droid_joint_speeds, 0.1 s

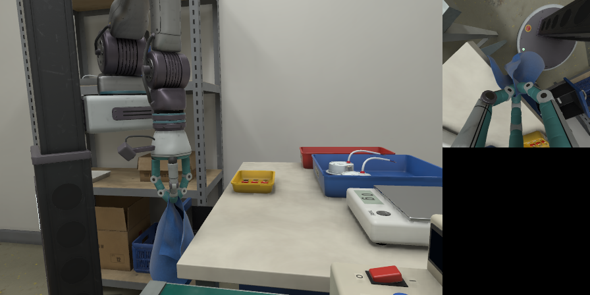R joints 90 51 133 -4 -160, 60 -263 820, 0 1 -100, 34 94 1, 0, tips 0 -3 122, 6 4 123, -5 3 122. Torso joints 666. Camera -153 -757 987, 54 83 -14, 83 -55 -3

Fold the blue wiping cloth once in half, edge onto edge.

[-0.28, 0.31, -0.42, 0.10, 0.21, 0.63, 0.000, 0.000, 0.000, 0.000, 0.000, 0.000, 0.000, 0.000, 0.000, 0.000]
